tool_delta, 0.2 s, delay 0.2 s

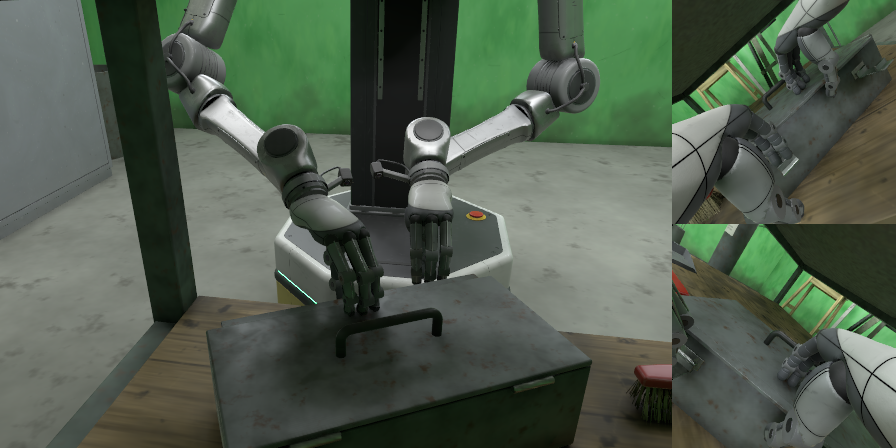R 21 381 603, 17 92 -34, 43 -38 -82, 53, tips 13 16 134, 24 85 135, 7 86 135, -11 86 131. L 125 410 719, -2 94 -35, 6 35 93, 47, tips 13 -16 134, 25 -79 135, 7 -80 135, -11 -86 131. Camera 506, -1 41 91, 100 1 0

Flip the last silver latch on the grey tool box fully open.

R501493513505501500499t500500500i501500500m501500504r500500500 L501508511499500500506t499501500i500495500m500493501r500500500
